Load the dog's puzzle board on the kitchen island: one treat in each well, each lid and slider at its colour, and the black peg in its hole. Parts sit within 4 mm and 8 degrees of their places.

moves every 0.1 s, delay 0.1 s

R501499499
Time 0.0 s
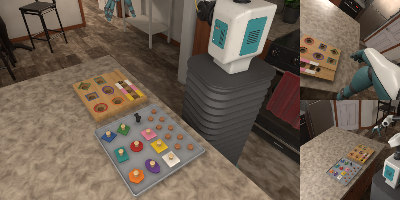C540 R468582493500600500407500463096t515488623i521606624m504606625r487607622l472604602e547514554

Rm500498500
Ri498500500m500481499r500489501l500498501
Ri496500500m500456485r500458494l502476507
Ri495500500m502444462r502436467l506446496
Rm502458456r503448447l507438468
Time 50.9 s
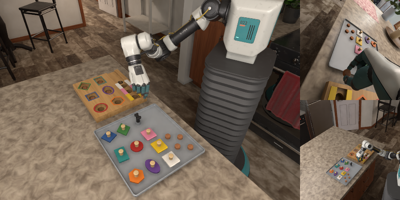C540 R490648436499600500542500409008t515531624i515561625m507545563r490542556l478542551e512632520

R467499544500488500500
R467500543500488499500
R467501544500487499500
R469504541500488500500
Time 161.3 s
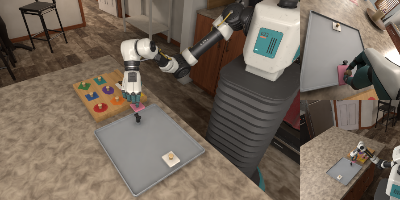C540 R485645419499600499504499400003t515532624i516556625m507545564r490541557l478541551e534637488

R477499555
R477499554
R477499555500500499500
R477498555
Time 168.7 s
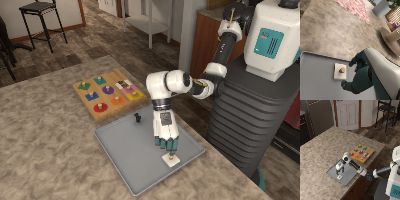C540 R519650360500600500520500402028t515517624i515576626m506544574r490540566l478539560e567633429

R502505497
hold
hold
R502499500
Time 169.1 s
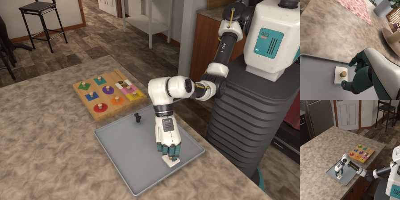C540 R519653358500600500520500402028t515517624i515576626m506544574r490540566l478539560e567633429

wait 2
R502504500t500506500i500494500
R502509500
R502513500t500506500i500493500
R501512500t500504500i500493499
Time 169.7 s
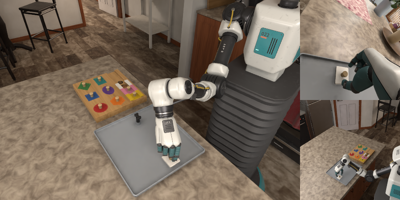C540 R520656358500600500520500402020t515523624i515570626m506543574r490540566l478539560e568635429

R501510500t500504500i500493499
R501506500t500504500i500494500
R501502500t500504500i500496500
Rt499504500i500496500
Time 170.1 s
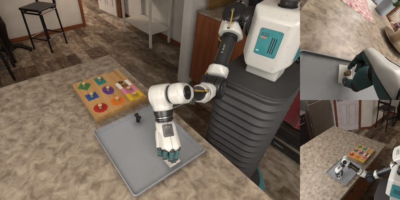C540 R520659358500600500520500402012t515526624i515564626m506543574r490540566l478539560e568636430

Rt500504500i501494500
Rt500505500
Rt500505500i500495500
Rt500502500i500496500
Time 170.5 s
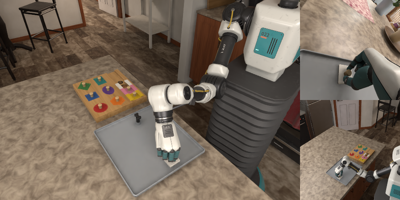C540 R519659358500600500520500402005t515531625i516559626m506543574r490540566l478539560e568636430

Rt500504499i500495498m500500499r500500499l501501499
Rt501508497i502491496m500500497r500500497l501501498
Rt501512496i502489495l501500497
Rm500500497r500500497l501500497
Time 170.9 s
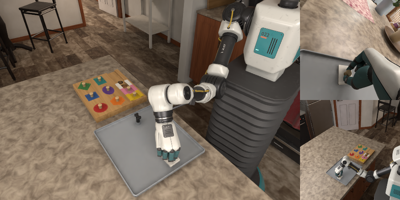C540 R519659358500600500520500402003t515532624i516557625m506544573r490540564l479539558e568636430

Rm500500497r500500497
Rm500500497r500500497l501500498
Rm500500497r500500497l500500498
R501495500
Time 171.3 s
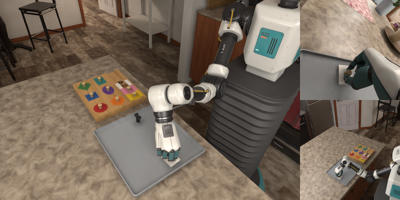C540 R519659358500600500520500402003t515533624i516557625m506544569r490540561l480539555e568636430

R501489500m500500497r500500497l500500498
R499480505
R496472512m500500497r500501498l500501498
R490471524
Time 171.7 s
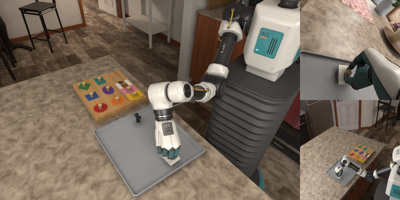C540 R519655359500600500520500402003t515533624i516557625m506544566r491540558l479539553e567635430

R483475537500501500500m500500497r499501499l500501499
R477482548
R474488553500501500500m500501498r499501499l500501499
R475493553
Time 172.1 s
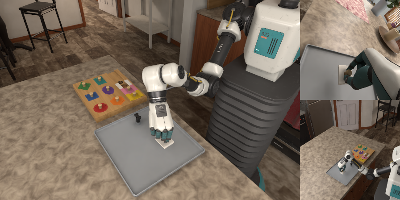C540 R511646374500600500519500402003t515533624i516557625m506544563r490541557l479541552e557638439

R475496553
R475497553500501500500r500502499l500501499
R475498553
R475498553500501499500
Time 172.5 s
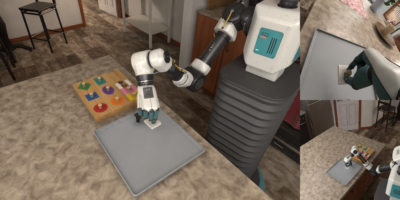C540 R499645398499600499518499402003t515533624i516557625m506545563r490543556l478542551e545641459

R475499553500501499500
R474498553
R475499553500501500500
R475498553
